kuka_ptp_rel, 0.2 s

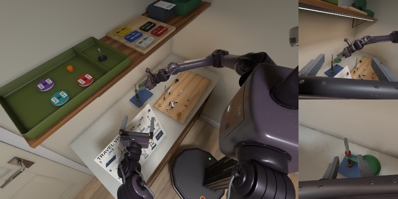R joints 35 51 -51 91 -24 -29 -107, 654 -238 198, 74 17 -65, 22 -98 0, 42. L joints 8 52 -6 115 -48 29 -128, 479 111 421, 28 -96 -8, -96 -28 3, 110. Torso joints 918. Base. Camera 297 355 988, 26 -52 -81, -92 -39 -5

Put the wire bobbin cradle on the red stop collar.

R: PTP_REL {A1 -3.28, A2 5.57, A3 2.61, A4 7.78, A5 -1.18, A6 -1.81, A7 4.42}
L: PTP_REL {A1 0.15, A2 -0.04, A3 -0.10, A4 -0.08, A5 -0.04, A6 -0.03, A7 0.01}
